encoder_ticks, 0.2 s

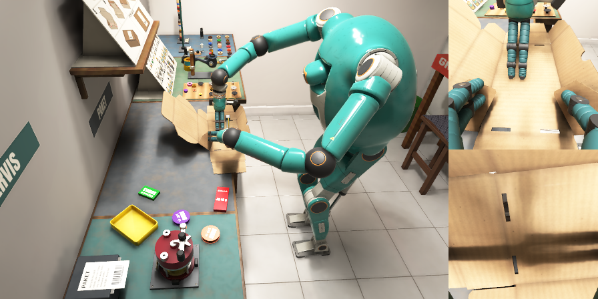R joints 74 35 -64 77 68 -82 -35, 526 -107 -3, 1 1 -100, 0 100 1, 126, tips 0 -102 125, 12 103 128, -12 103 128. L joints 49 45 -39 87 101 -54 23, 505 64 53, 8 -82 -57, -100 -6 -6, 103, tips 0 60 146, 12 -60 147, -12 -59 147. Torso joints 454. Base. Camera 550 1109 838, -3 -77 -63, -100 4 0
2889,2452,1315,2928,2817,1112,1646,126,0,-102,125,12,103,128,-12,103,128,2600,2554,1604,3036,3196,1428,2312,103,0,60,146,12,-60,147,-12,-59,147,454,0,0,2048

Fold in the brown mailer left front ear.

2891,2443,1307,2917,2813,1108,1646,126,0,-100,127,12,100,131,-12,102,128,2579,2582,1629,3037,3225,1406,2279,109,0,64,146,12,-64,147,-12,-63,147,453,0,0,2048
